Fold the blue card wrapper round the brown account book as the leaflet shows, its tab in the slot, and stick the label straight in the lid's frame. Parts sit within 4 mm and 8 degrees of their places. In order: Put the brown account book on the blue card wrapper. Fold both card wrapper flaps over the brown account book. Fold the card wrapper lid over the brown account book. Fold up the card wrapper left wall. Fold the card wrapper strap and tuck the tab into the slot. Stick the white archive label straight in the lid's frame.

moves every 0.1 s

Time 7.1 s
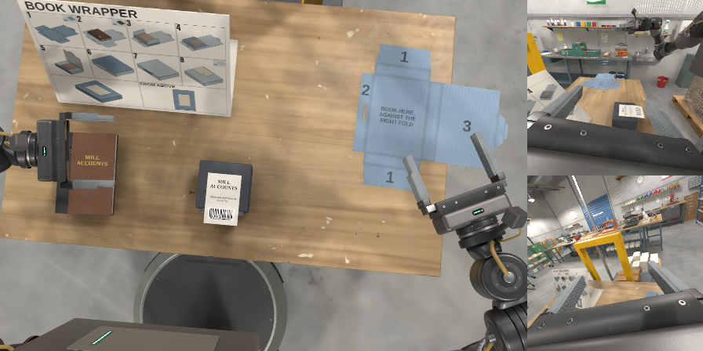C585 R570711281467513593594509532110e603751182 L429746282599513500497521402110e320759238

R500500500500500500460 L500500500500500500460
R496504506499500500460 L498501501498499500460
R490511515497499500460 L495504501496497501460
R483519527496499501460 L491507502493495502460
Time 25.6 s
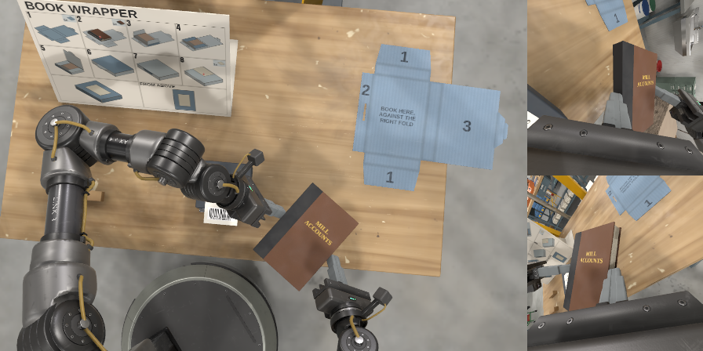C585 R536783231490568573583546469000e565760128 L509783254566570475540438433000e407751289

B500500485
B500500486
B500500488
B500500490
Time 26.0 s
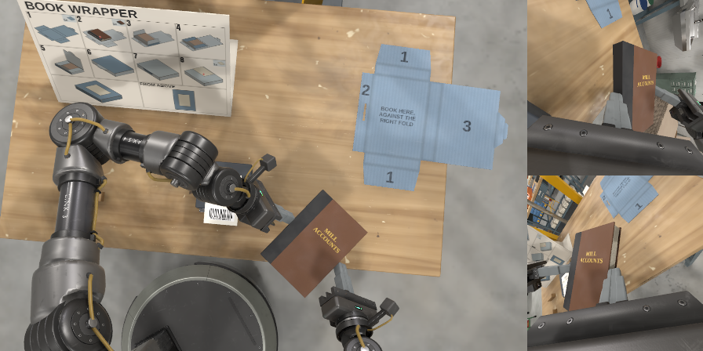C585 R539783227492568573582546466000e564760123 L513783251565570472538438431000e413751291

B500500493
B500500495
hold
B500500498
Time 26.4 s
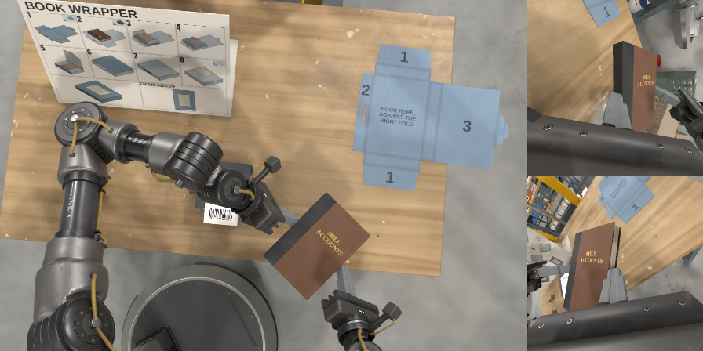C585 R540783225493568573581546465000e564760121 L515783250565570471537438431000e415751291

B500500497
B500500494
B500500491
B500500489
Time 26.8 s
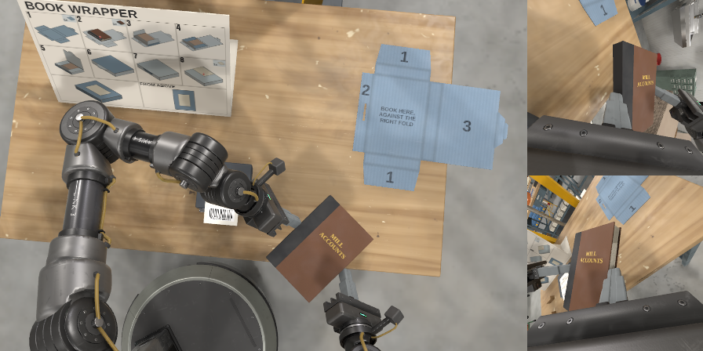C585 R542783224495568573580546463000e563760119 L517783249564570470536438430000e418751291

B500500487
B500500485
B500500484
B500500483
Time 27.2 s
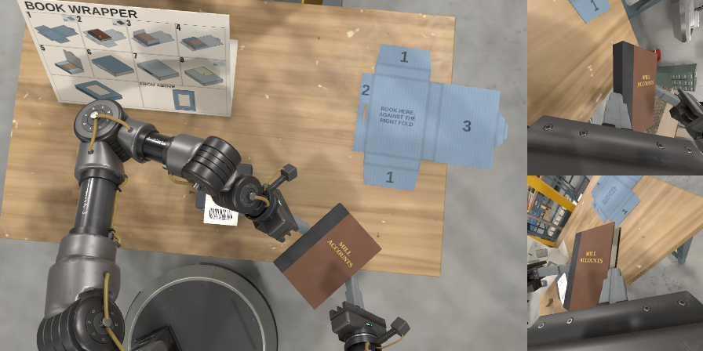C585 R545783219498568574579546459000e562760114 L522783246563570467532438429000e424751292

B500500483
B500500483
B500500484
B500500485
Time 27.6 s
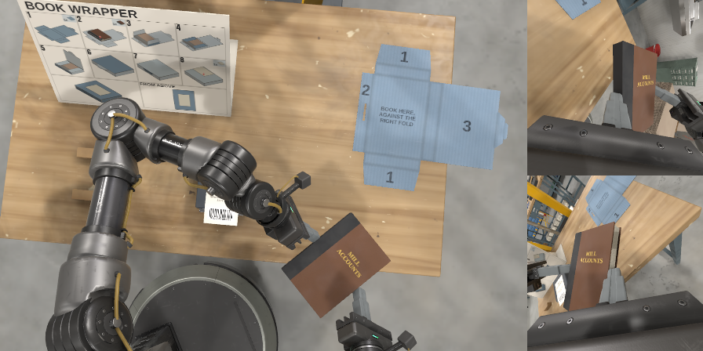C585 R549783214502568574577546456000e561760108 L527783241561570464529438427000e432751293

B500500486
B500500488
B500500490
B500500493
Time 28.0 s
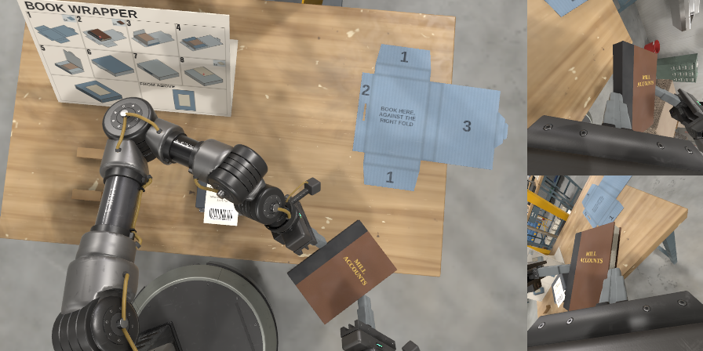C585 R552783210504568574575546453000e560760103 L530783238560570462526438426000e437751293

B500500495
hold
B500500498
B500500497
